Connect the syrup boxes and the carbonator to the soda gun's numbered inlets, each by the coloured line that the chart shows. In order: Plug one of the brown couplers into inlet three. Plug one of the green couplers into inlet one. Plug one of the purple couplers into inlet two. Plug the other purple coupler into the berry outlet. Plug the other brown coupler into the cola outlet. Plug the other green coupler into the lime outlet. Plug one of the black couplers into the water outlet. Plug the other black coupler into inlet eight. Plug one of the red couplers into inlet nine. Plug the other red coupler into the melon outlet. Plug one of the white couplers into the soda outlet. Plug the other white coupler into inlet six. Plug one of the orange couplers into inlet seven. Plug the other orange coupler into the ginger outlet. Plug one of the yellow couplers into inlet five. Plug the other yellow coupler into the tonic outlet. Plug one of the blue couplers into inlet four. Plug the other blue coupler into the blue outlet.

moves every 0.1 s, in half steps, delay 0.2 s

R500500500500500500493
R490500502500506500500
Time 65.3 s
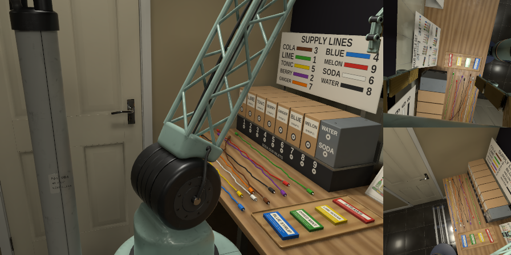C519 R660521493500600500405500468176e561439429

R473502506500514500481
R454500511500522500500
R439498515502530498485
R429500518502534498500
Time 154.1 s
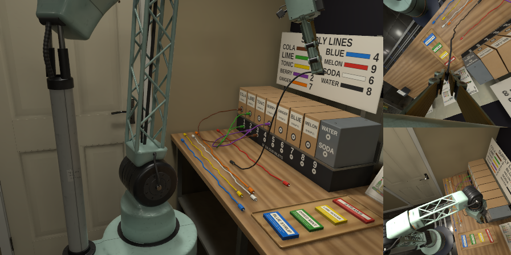C519 R606534508530594483547501588014e480451462

R516532531502462498500
R516550531504462499500
R517566533504464501500
R516584531502466500500
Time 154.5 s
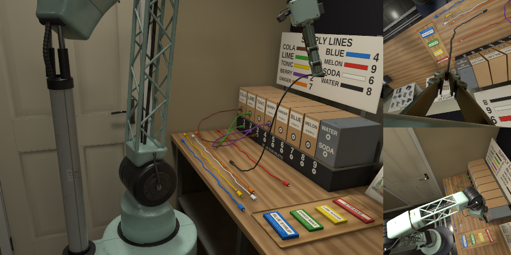C519 R610539515533594491521502598014e480451463

R514598526502470498500
R511604520504474499500
R508604515504478499500
R508606515502480498500
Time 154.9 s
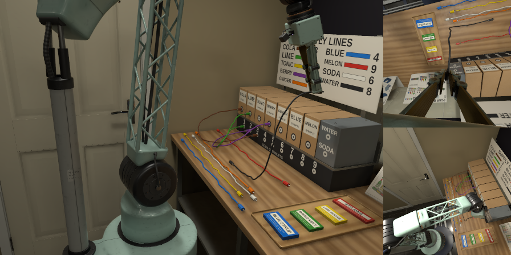C519 R613554522534594499498502600014e485452465

R508604515502482498500
R510604516502482500500
R514604516502484500500
R528592518502486500500
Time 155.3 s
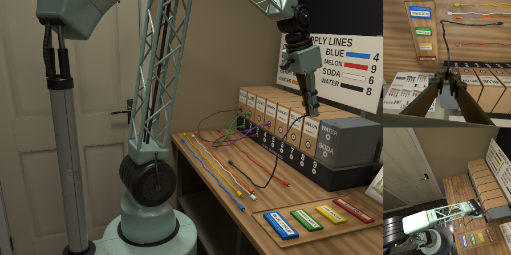C519 R615580526534594506479501598014e492453469

R543574521502490500500
R544546517
R535522511
R519506505
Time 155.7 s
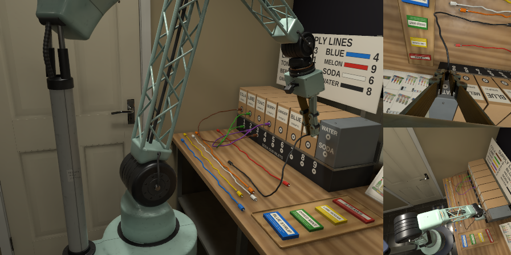C519 R620598530533594510469501595014e506456476

R514504504
R506504501500500498500
R504502501
hold
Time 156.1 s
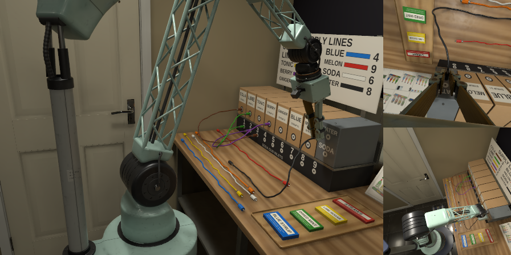C519 R627603532532594511469500595014e512458478

R500500500
hold
hold
hold
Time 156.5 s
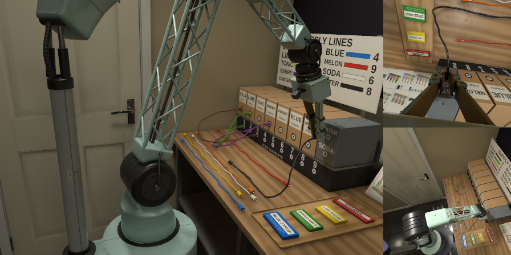C519 R627603532533594511468500595014e512458478

R512500504
R523498508
R525500508
R519498507
R514500504
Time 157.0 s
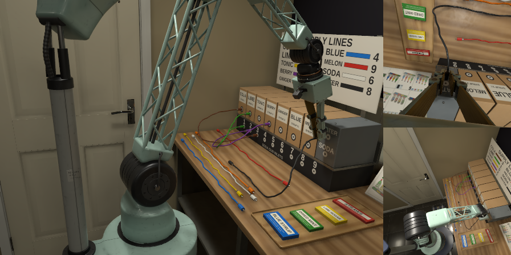C519 R630603533532594511468500595014e514459479

R514500504
R517500507
R519500507
R517500505
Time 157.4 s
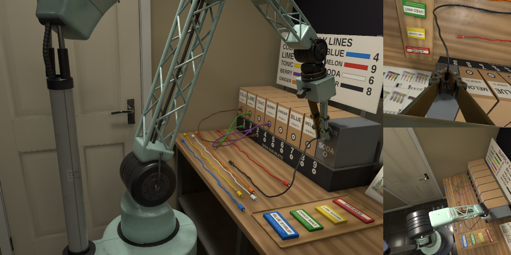C519 R633603534532594511468500595014e517460480

hold
hold
R504500501
R498500500
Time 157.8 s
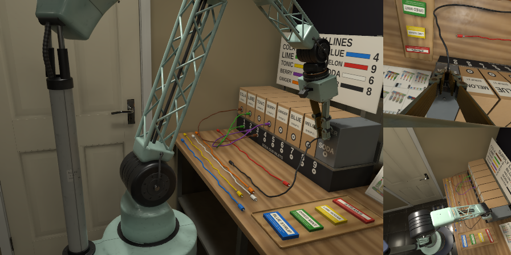C519 R634603535531594511468500595014e519460481

R496500499
hold
hold
R500498500
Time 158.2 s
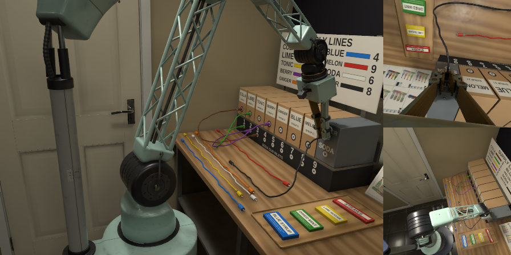C519 R634603535534594511469500595014e517460480

R502500500500500500510
hold
hold
hold
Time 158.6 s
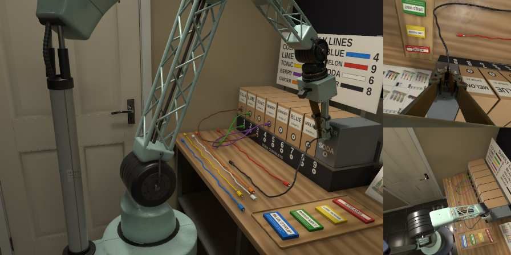C519 R634603535533594511468500595016e518460481

hold
hold
R485482494
R467464491500498500500
R446452494500490500500
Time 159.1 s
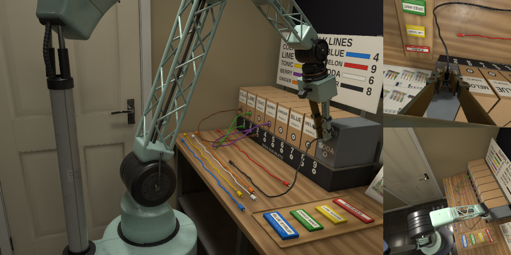C519 R634603535533594511468500595025e518460481

R437460503500482500500
R435482512500472502500
R446504524500466502500
R453518529499462504500
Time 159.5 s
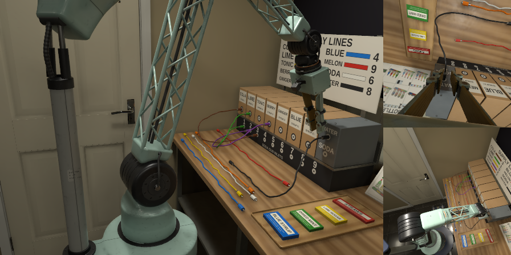C519 R624594534533594513462500592025e506456475

R451516529500462502500
R451516529500462502500
R451516529502462502500
R451518529501462504500
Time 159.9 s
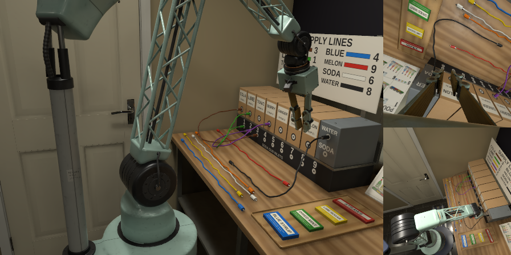C519 R612596539528594521438501579025e501455473

R451522529501462504500
R451526529501462504500
R451528527502462502500
R451530529502462502500
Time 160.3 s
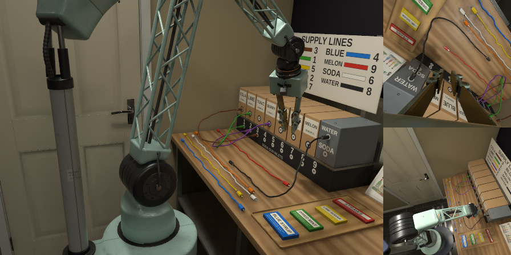C519 R602600546521594527419501558025e499455474

R451534529502462502500
R451536529502462502500
R451538529502462502500
R451542529501462504500
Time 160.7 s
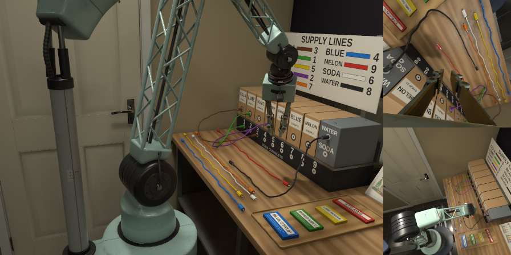C519 R591607552513594532406502533025e501455476

R451544527501462504500
R451548527502462502500
R449550529502462502500
R451552529502462502500
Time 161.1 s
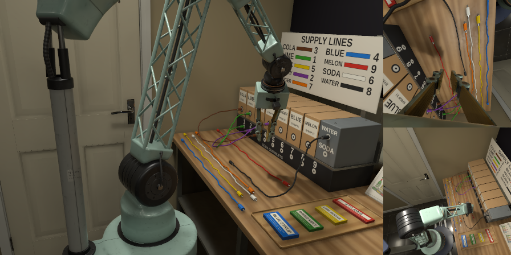C519 R580616558502594534400501505025e506457481

R453552527500464502500
R451552527502464502500
R451554529502462502500
R455562530502466502500
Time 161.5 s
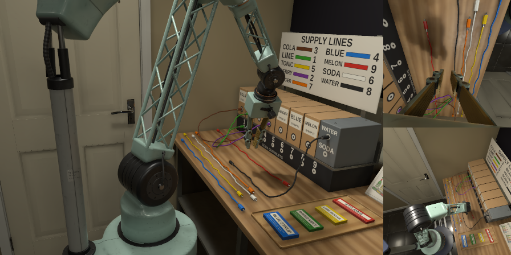C519 R569627564493594533403501476025e512460489

R459566528502472502500
R473554520
R488536512502496500500
R497522506
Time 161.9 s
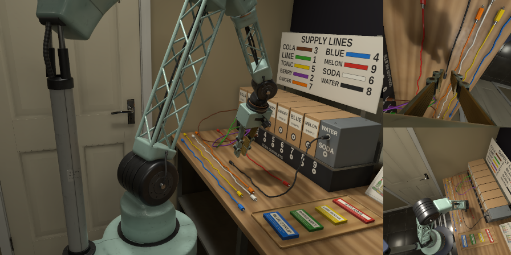C519 R559641571484594529412500452025e520465500

R497514504
R498506502
R500504502
hold
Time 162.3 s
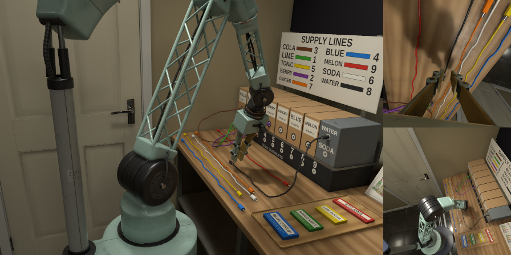C519 R557646573483594530413500451025e523468505

hold
hold
R496484514500506500500
R491472531500512500500
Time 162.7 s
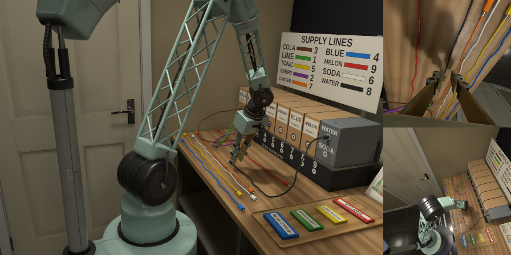C519 R557647573484594530413500451025e524468505

R485476544500516500500
R487492549500516500500
R488508537500510500500
R493520517
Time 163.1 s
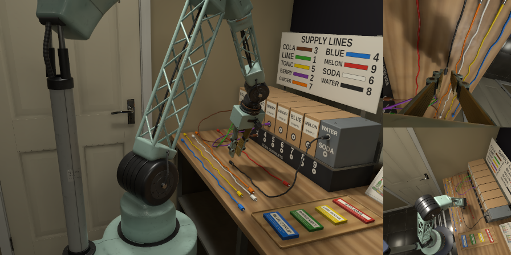C519 R555643580486594531409500459025e519467505

R499520506
R500512502
R500506502
hold
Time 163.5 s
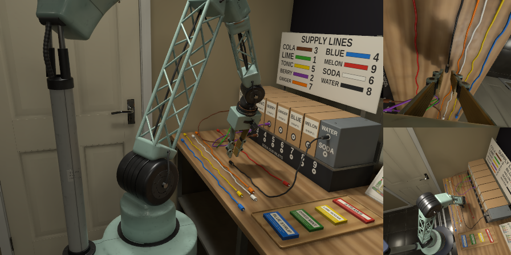C519 R554646584487594531408500462025e519468510

hold
R500500500
hold
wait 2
R502522498500502500500
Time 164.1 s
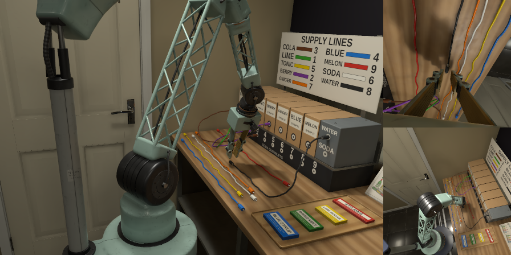C519 R554647584487594531408500462025e520469510

R502542498500504500500
R504546501500506500500
R500536498
R500524498500502500500
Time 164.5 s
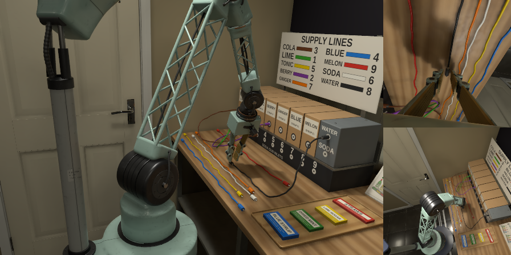C519 R554652584488594532407500463025e523471513

R500512498500502500500
hold
hold
hold
